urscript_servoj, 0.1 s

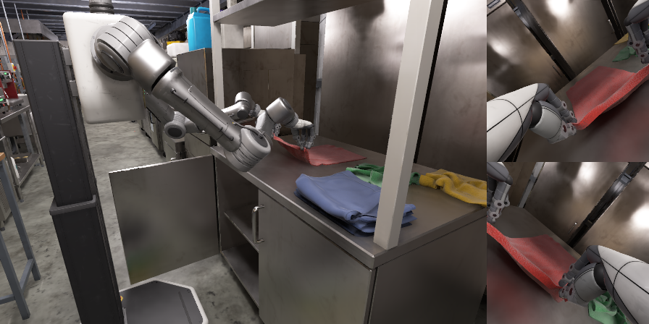R joints 40 23 -47 88 5 -62 53, 757 -85 960, 26 3 -97, 96 14 26, 0, tips 17 39 135, 25 54 136, 7 55 135, -11 51 132. L joints 32 18 -28 91 5 -62 33, 757 145 963, 26 -4 -97, -96 14 -26, 0, tips 17 -40 135, 25 -55 136, 8 -57 136, -11 -51 132. Torso joints 841. Base. Camera 15 -986 1280, 42 85 -32, 89 -45 -2
servoj([0.6911, 0.4075, -0.8125, 1.5431, 0.0914, -1.0782, 0.9183]) # right
rq_move(255) # right
set_thumb([0.017, 0.039, 0.135]) # right
set_index([0.025, 0.054, 0.136]) # right
set_middle([0.007, 0.055, 0.135]) # right
set_ring([-0.011, 0.051, 0.132]) # right
servoj([0.5511, 0.3064, -0.4925, 1.5799, 0.0873, -1.0885, 0.5703]) # left
rq_move(255) # left
set_thumb([0.017, -0.040, 0.135]) # left
set_index([0.025, -0.055, 0.136]) # left
set_middle([0.008, -0.057, 0.136]) # left
set_ring([-0.011, -0.051, 0.132]) # left
set_torso([0.841])
set_base([0.000, 0.000, 0.0000])

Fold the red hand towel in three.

servoj([0.6777, 0.3985, -0.8193, 1.5151, 0.0723, -1.0469, 0.9254]) # right
set_thumb([0.021, 0.077, 0.116]) # right
set_index([0.019, 0.032, 0.125]) # right
set_middle([0.005, 0.045, 0.129]) # right
servoj([0.5382, 0.2998, -0.4981, 1.5537, 0.0738, -1.0538, 0.5739]) # left
set_thumb([0.022, -0.078, 0.116]) # left
set_index([0.020, -0.033, 0.125]) # left
set_middle([0.006, -0.044, 0.130]) # left
set_ring([-0.011, -0.052, 0.132]) # left
set_torso([0.854])
